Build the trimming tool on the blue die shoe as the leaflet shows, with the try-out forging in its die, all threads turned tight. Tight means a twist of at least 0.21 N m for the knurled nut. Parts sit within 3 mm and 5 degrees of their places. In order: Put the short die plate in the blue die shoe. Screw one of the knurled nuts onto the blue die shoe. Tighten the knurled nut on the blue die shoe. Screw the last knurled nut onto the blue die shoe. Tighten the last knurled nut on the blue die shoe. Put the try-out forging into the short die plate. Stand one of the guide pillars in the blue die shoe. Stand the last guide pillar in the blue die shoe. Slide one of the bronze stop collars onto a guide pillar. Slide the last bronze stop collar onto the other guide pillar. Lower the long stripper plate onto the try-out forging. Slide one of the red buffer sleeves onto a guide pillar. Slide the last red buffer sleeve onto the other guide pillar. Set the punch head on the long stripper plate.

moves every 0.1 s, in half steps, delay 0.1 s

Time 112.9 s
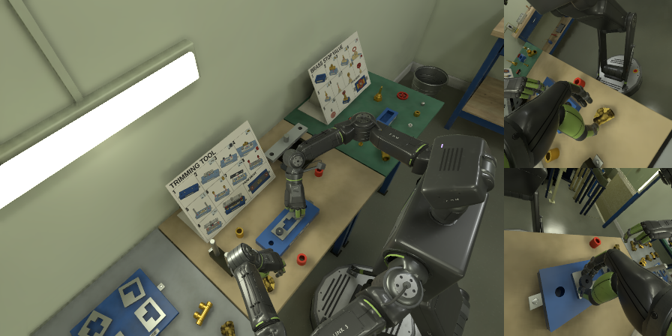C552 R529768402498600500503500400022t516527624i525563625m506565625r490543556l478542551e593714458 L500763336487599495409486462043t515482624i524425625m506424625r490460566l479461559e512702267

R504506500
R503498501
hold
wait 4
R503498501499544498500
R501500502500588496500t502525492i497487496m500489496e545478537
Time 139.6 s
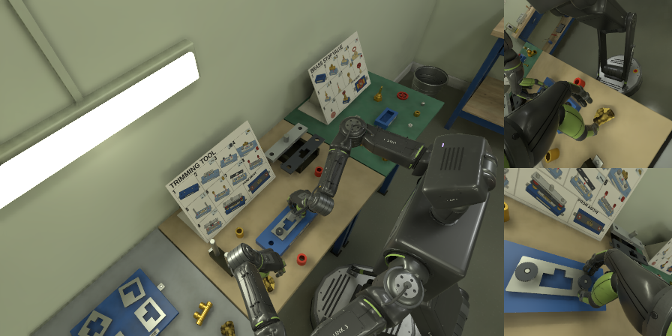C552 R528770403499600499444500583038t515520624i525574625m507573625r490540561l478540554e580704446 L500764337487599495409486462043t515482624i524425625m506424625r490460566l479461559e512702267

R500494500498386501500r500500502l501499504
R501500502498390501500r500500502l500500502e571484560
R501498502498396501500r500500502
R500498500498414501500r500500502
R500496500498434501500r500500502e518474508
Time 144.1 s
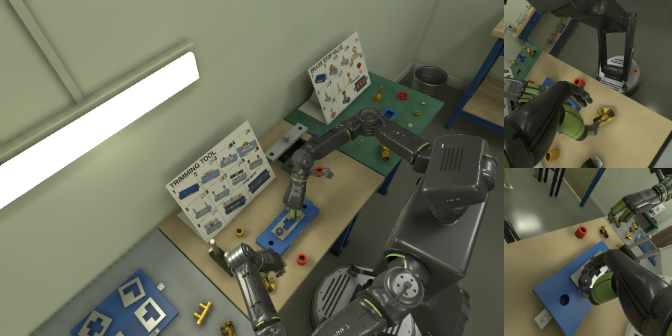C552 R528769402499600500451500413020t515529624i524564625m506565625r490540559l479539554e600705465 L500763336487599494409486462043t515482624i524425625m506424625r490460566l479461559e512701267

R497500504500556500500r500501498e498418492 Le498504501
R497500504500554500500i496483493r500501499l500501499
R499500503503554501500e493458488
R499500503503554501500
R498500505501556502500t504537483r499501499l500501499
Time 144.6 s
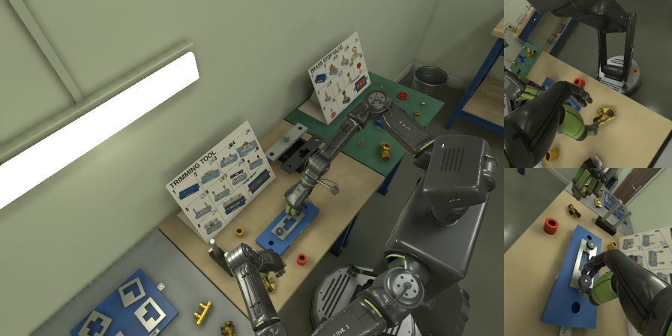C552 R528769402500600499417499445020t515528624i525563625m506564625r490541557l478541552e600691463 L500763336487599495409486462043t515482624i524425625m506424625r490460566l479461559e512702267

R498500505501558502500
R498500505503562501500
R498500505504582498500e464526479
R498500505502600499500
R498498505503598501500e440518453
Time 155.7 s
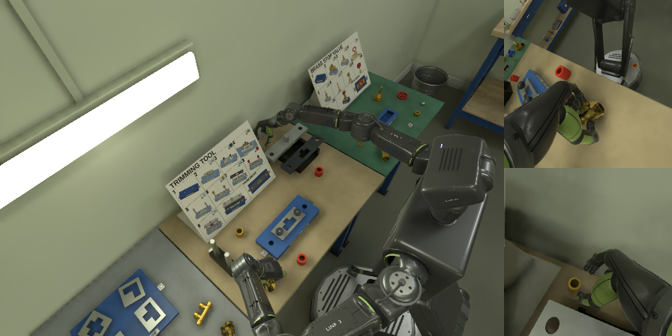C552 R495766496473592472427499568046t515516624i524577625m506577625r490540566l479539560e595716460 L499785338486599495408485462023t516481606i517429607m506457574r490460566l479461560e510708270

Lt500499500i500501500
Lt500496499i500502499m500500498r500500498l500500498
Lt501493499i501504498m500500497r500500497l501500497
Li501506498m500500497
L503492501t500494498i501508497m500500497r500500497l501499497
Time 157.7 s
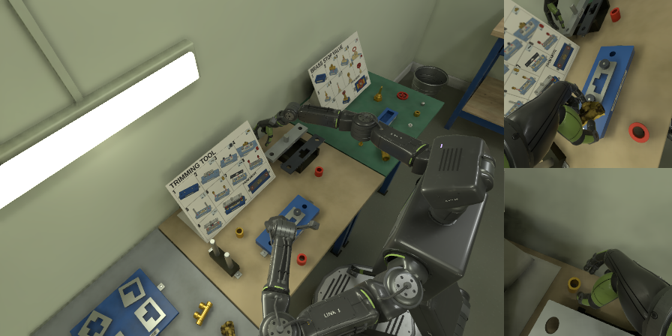C552 R495766496473592472427499568046t515516624i524577625m506577625r490540566l479539560e595716460 L513766375505599485530485406022t517479607i517430608m506455563r490457556l478458551e504699285

L528506569500432500500e477496610
L526512565502434499500e485502612
L522520549502446499500
L514524531501468502500
L509522516501486502500
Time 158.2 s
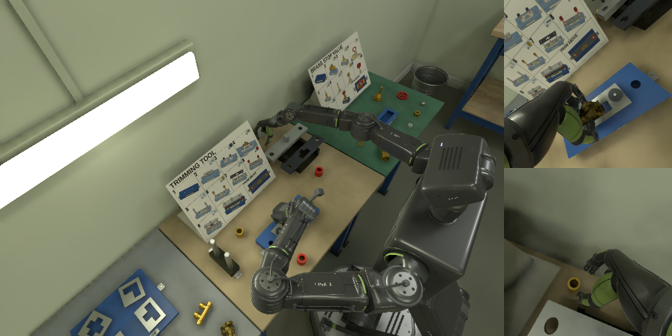C552 R495766496473592472427499568046t515516624i524577625m506577625r490540566l479539560e595715460 L519770390511599490571485431022t517479607i517430608m506455563r490457556l478458551e501699307

hold
hold
hold
hold
hold
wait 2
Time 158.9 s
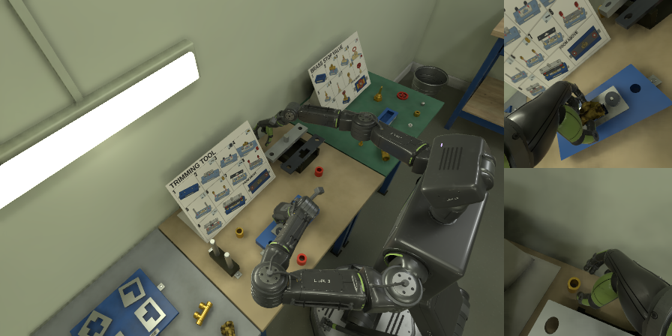C552 R495766496473592472427499568046t515516624i524577625m506577625r490540566l479539560e595715460 L519772391511599490573485434022t517479607i517430608m506455563r490457556l478458551e501701311

L500498496
hold
hold
hold
L504496498503498494500
L503496496506498490500
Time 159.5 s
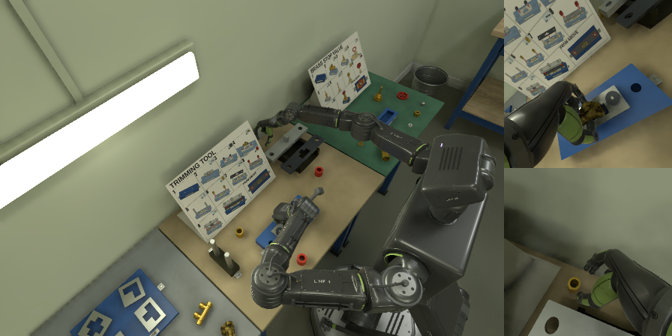C552 R495766496473592472427499568046t515516624i524577625m506577625r490540566l479539560e595715460 L519772391511599490573485433022t517479607i517430608m506455563r490457556l478458551e501701311

L501496497509498491500
L502498499509498491500
hold
hold
L502496499502500499500
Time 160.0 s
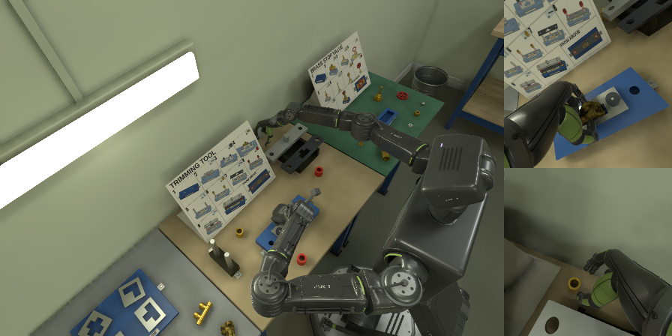C552 R495766496473592472427499568046t515516624i524577625m506577625r490540566l479539560e595716460 L520772391519598496573483434022t517479607i517430608m506455563r490457556l478458551e500703306

hold
hold
hold
L502502499501500502500
L502506499
L502510499501500502500
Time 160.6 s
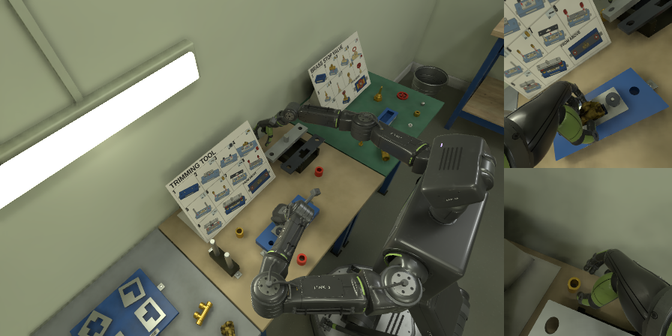C552 R495766496473592472427499568046t515516624i524577625m506577625r490540566l479539560e595715460 L520772391519598497573484434022t517479607i517430608m506455563r490457556l478458551e500703305

L502508499503500501500
L502506499
L502504499501500502500
L502504499t498494497
L502504499
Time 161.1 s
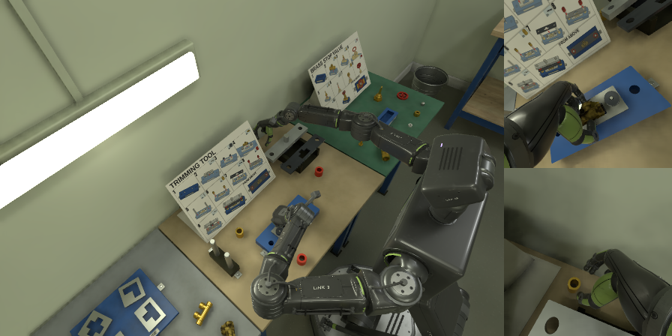C552 R495766496473592472427499568046t515516624i524577625m506577625r490540566l479539560e595715460 L520775391518598498573486434022t516479607i517430608m506455563r490457556l478458551e500706306

L500504500
L502506499
L501508497
L501506497
L502496499
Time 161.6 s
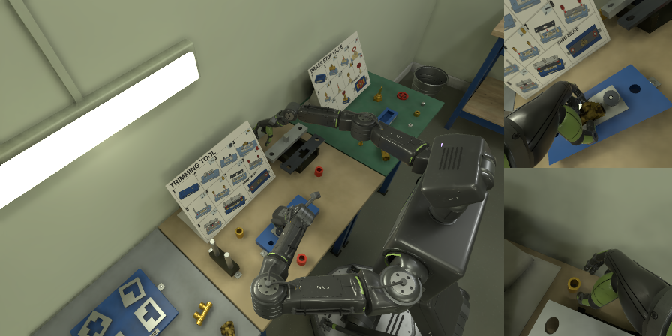C552 R495766496473592472427499568046t515516624i524577625m506577625r490540566l479539560e595715460 L519777391518598499573486433022t515479607i517430607m506455563r490457556l478458551e500707306

hold
hold
hold
hold
hold
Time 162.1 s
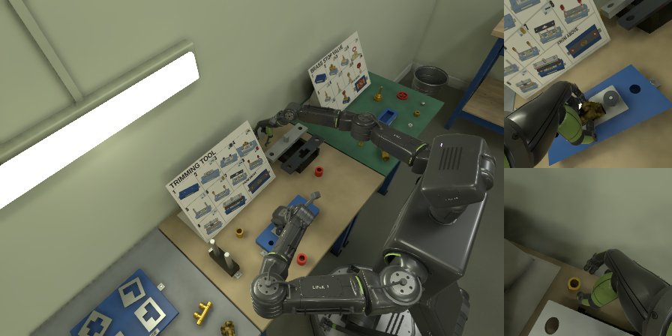C552 R495766496473592472427499568046t515516624i524577625m506577625r490540566l479539560e595716460 L519776391518598498573486434022t515479607i517429608m506455563r490457556l478458551e500706306

Lt500497499i501504499
L501496497t501500500i500501500
Lt500502500i500498500
L501492497t498504500i499495500
L499482498t499505500i499493500m500501503r500501502l500501501
L495470498t500503500m500500506r500504504l501503503
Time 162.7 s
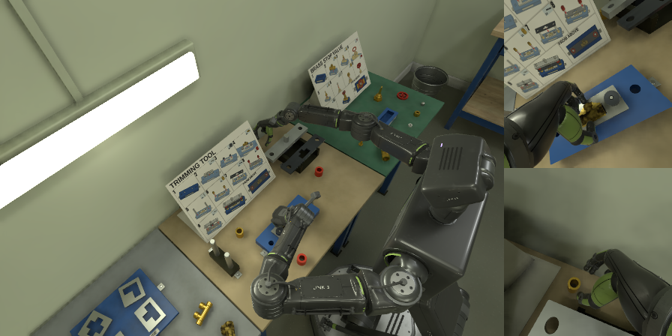C552 R495766496473592472427499568046t515516624i524577625m506577625r490540566l479539560e595715460 L519775391518598498573486434026t514482607i516426608m506455563r490457556l478458551e500706305

L481450490t502501500m500502507r500501505l500501504
L466434480m500500506r500501503l500501503
L453428471m500500505r500499505l500499504
L448434467l501501504
L462466472m500500502l501501504e508480464
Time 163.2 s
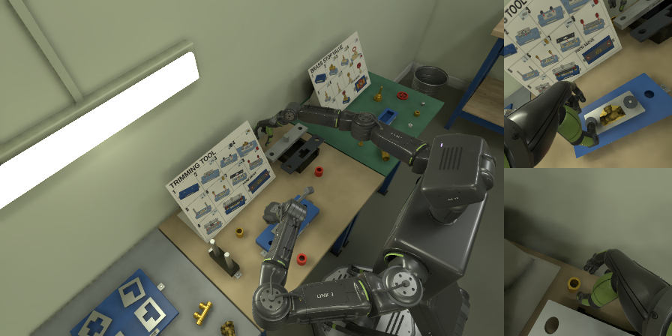C552 R495766496473592472427499568046t515516624i524577625m506577625r490540566l479539560e595716460 L510760386518598499573486434029t516484607i516422608m506456572r490459563l478460556e501699297

L483500484m500500501r500500502e503496485
L494508494m500500501r500501501
Lr500501501
Lr500501501
hold
hold
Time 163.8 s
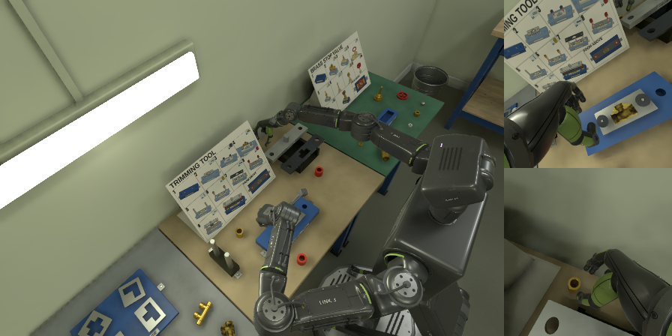C552 R495766496473592472427499568046t515516624i524577625m506577625r490540566l479539560e595716460 L506759383518598498573485434030t516484607i516422608m506456574r490460566l479461559e502698292

hold
Lt500500501i500499502m500500501
Lt501504508i501493510m499499512
Lt501513515i502483516m499486535
Lt498523514i505477513m499463546
Lt499523508m501443537
Li503494501m501451516
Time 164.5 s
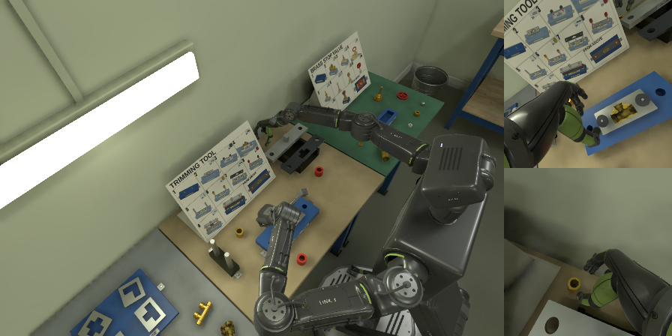C552 R495766496473592472427499568046t515516624i524577625m506577625r490540566l479539560e595716460 L506759383518598498573485434058t517497622i518404624m505444609r490460566l479461559e502698292

Lt500506500i504496500
Lt499502499m501489499
hold
Lm500498500
L500492491502500499500t500486502i500516501m500512500
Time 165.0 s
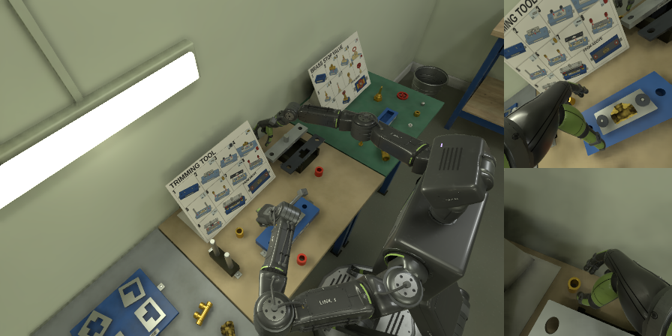C552 R495766496473592472427499568046t515516624i524577625m506577625r490540566l479539560e595716460 L506759383518598498573485434096t515512623i524394624m506394625r490460566l479461559e502698292

L490478478505500497500t500485502m500512500
L480458459511500494500i500513500m500512500
L470440439514498492500i500511500m500512500
L462428425518498491500t500493500i500513500m500512500
L459422420519500490500t500500498i500513500m500512500
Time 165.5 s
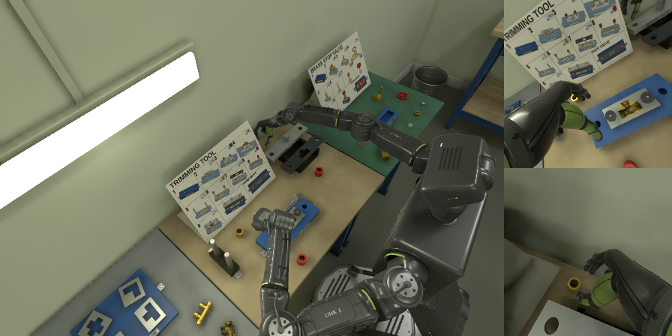C552 R495766496473592472427499568046t515516624i524577625m506577625r490540566l479539560e595716460 L502751375522597505573487433072t515497626i524412625m506409625r490460566l479461559e506697279

L450428416521500489500t500500498i500505500m500512500
L437442416525498487500t500493499i500504500m500505500
L422470422525498487500t500489500m500505500
L411504432525498487500t500489500
L404536445525498487500t500499500i500502500m500504500
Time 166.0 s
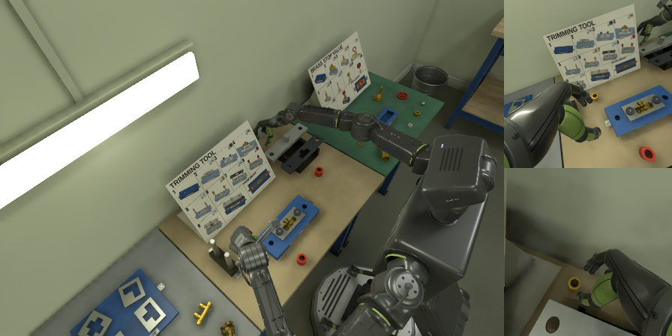C552 R495766496473592472427499568046t515516624i524577625m506577625r490540566l479539560e595716460 L486735354532591526573494432050t515488624i524425625m506423625r490460566l479461559e520701256

L404556456523498488500t500495499i500504499m500505499r500500498l500500499
L412566468521500489500t500499500i500501500m500501500r499500500l500500501e479512520
L425564475520498491500t500493500i500502500m500501500r500500499l500500499e473514530
L446556484515498494500t500498500i500498500m500497500r500500501l500500501e475512529
L477546499i500498500m500498500e485512522
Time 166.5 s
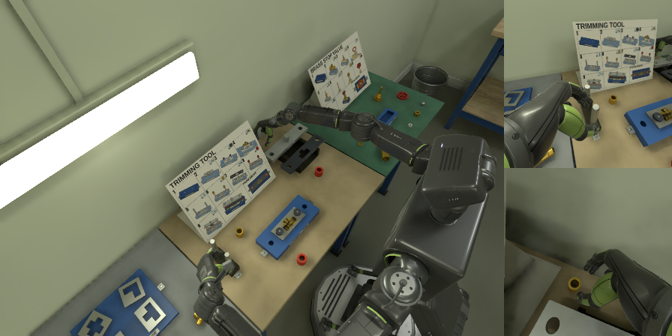C552 R495766496473592472427499568046t515516624i524577625m506577625r490540566l479539560e595715460 L462749343542579545574499432040t515482624i524428625m506428625r490460565l479461559e518706258

L497528506
L505512504
hold
hold
hold
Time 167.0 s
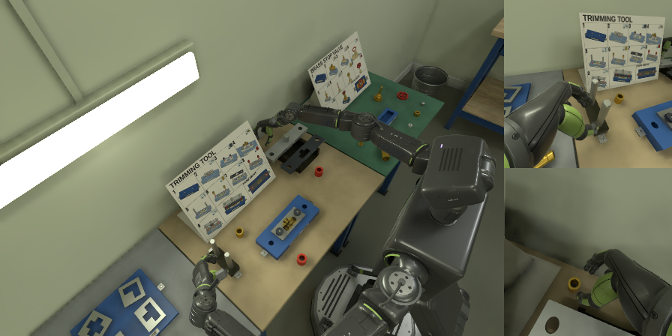C552 R495766496473592472427499568046t515516624i524577625m506577625r490540566l479539560e595716460 L458757343543577548574501433040t515481624i524426625m506426625r490460566l478461560e516708261

hold
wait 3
L505496504
hold
L505496502
hold
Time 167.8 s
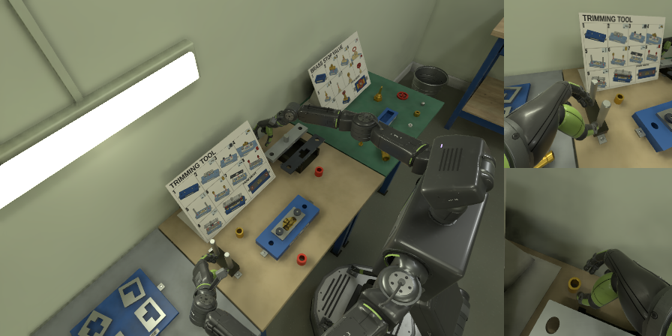C552 R495766496473592472427499568046t515516624i524577625m506577625r490540566l479539560e595716460 L458757343543577548574501433040t515481624i524426625m506426625r490460566l478461560e516708261

hold
L514520513499500498500
L524542523498500496500
L527548529
L525540525
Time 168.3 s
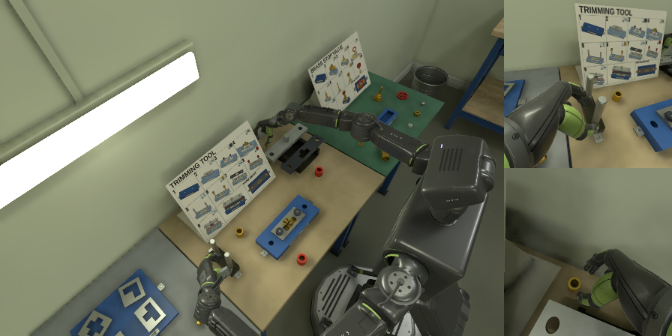C552 R495766496473592472427499568046t515516624i524577625m506577625r490540566l479539560e595716460 L462764347544577547574499433040t515481624i524426625m506426625r490460566l478461560e515709262

L517522516
hold
hold
hold
Lt500495500i500504500m500505500
hold
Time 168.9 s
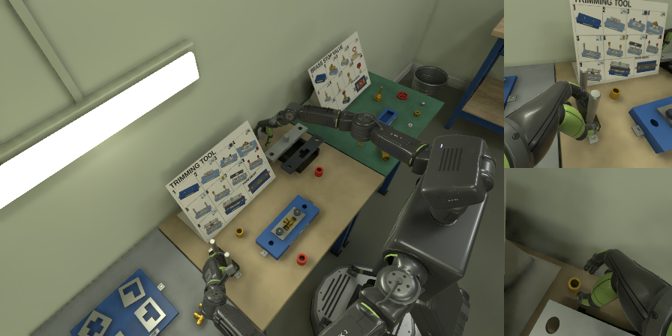C552 R495766496473592472427499568046t515516624i524577625m506577625r490540566l479539560e595716460 L464767349544577547574499433040t515481624i524426625m506426625r490460566l478461560e515710262

Li500504500m500505500
Lt500496500i500504500m500505500
Li500504500m500505500
Lt500497500i500504500m500505500
Lt500497500i500504500m500505500
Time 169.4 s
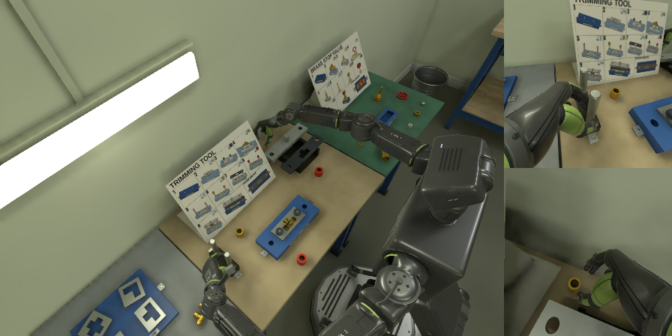C552 R495766496473592472427499568046t515516624i524577625m506577625r490540566l479539560e595716460 L464767349544577547574499433026t515474624i524433625m506434625r490460566l478461560e515710262

Lt500496500i500504500m500505500
Li500504500m500505500
Lt500496500i500504500m500502500
Lt500496500i500504500m500499500
Lt500501500i500505500
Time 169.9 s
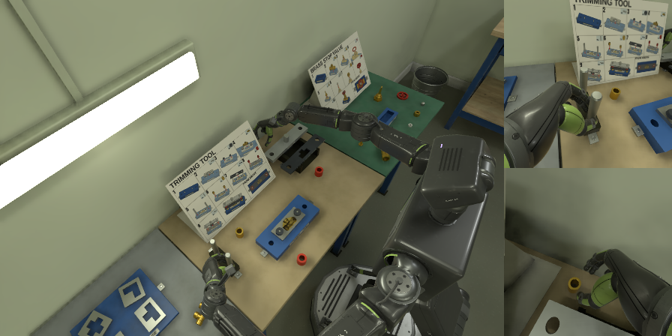C552 R495766496473592472427499568046t515516624i524577625m506577625r490540566l479539560e595716460 L464767349544577547574499433016t515470624i524438625m506440626r490460566l478461560e515710262

Lt500492498i499504499m500505498r500500499l501500499
Lt501483494i498508497m499510496r500500497l501500497
Lt503474490i498510495m499513494
Li498511496r500500497l501500497
L504482500i498512495m500513494r500500497l501500497
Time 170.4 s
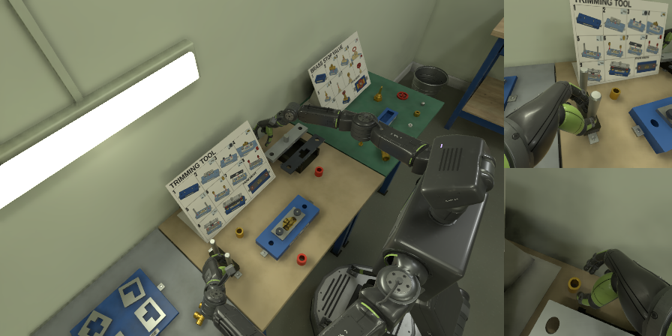C552 R495766496473592472427499568046t515516624i524577625m506577625r490540566l479539560e595716460 L464767349544577547574499433013t515467624i524439625m506441625r490460563l479461557e515710262

L504456500i498512496
L516442509500496500500t504477492r500500497l500500498
L542446523498490501500r500500497l500500498
L568464534496486502500
L585478545497484504500m498514493r500499498l500499498
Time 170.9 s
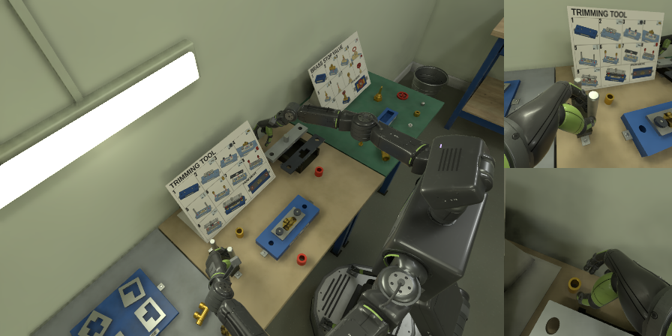C552 R495766496473592472427499568046t515516624i524577625m506577625r490540566l479539560e595716460 L469757352541578548577498437012t514467624i524439625m508440625r490460559l479461554e518707259

L593486550499482503500
L593488550498482501500
L585490545498484501500t505477491r499499499l500499499
L583492544498484501500e489494513
L573496538498484501500e482494521
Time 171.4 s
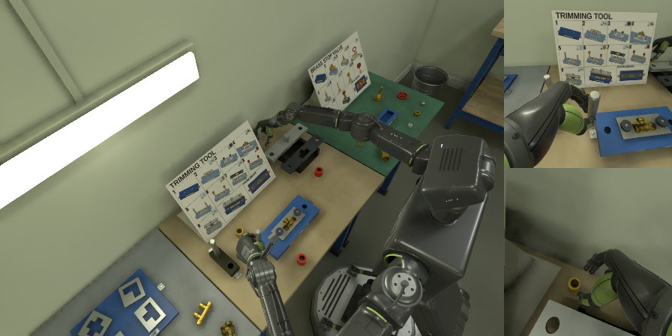C552 R495766496474592472427499568046t515516624i524577625m506577625r490540566l479539560e595716460 L495755366530580552587499451012t515467624i524439625m507441625r490459557l478459552e520705256

L551504527r500499499l500499499
L529510516
L513508507
L505500502
hold
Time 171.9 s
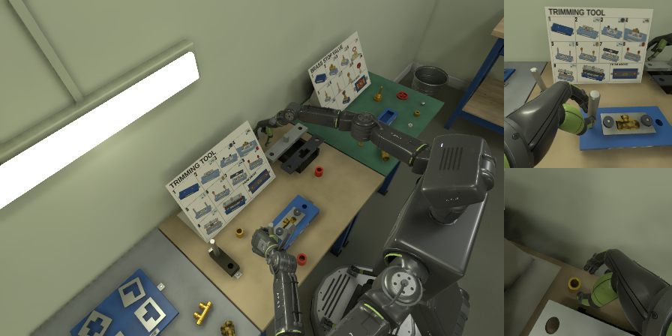C552 R495766496473592472427499568046t515516624i524577625m506577625r490540566l479539560e595715460 L502757371528580553589499454012t515467624i524439625m507441625r490458556l478458551e518705258

hold
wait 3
L502498499
hold
hold
L500502500503498501500
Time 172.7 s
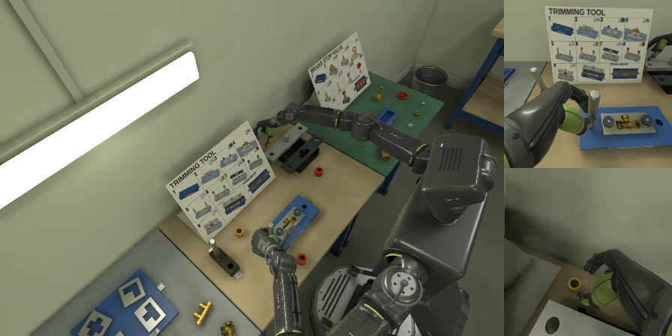C552 R495766496473592472427499568046t515516624i524577625m506577625r490540566l479539560e595715460 L502757370528580553589499454012t515467624i524439625m507441625r490458556l478458551e518705258

L500508500505498502500
L500506500505500502500
L502500499
Lt505478491i498513495m498514493r500499499
hold
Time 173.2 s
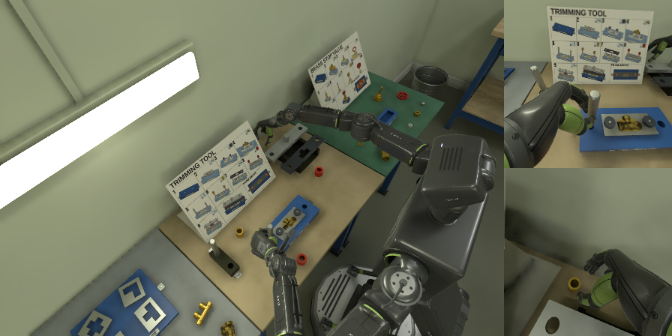C552 R495766496473592472427499568046t515516624i524577625m506577625r490540566l479539560e595715460 L501759370527579555589501455012t515467624i524439625m507441625r490458556l478458551e518706258

hold
hold
hold
L505498502m501510495
L509500500
